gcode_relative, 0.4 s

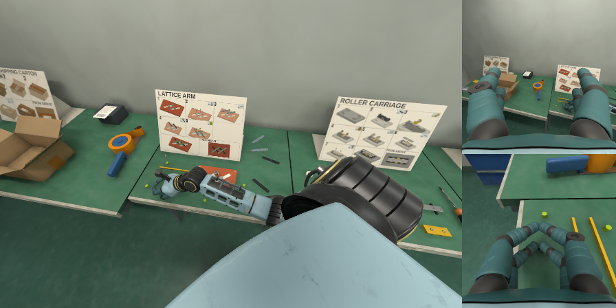R 528 9 38, 61 56 -56, 67 -74 0, 0, tips 19 -6 131, 19 7 130, -19 7 131, -19 -8 131. L 377 376 540, 84 -55 -7, -55 -84 -1, 112, tips 19 66 131, 19 -66 131, -19 -66 131, -19 66 131. Base. Head -38 51. Camera 112 -45 628, 49 -39 -78, -62 -78 0

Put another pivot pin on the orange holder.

T1 G91 G1 X-36.7 Y-69.3 Z22.7
T1 M100 (thumb) 0.0 -2.2 1.0
T1 M100 (index) 0.0 3.5 2.3
T1 M100 (middle) 0.0 3.4 2.3
T1 M100 (ring) 0.0 -3.5 2.3
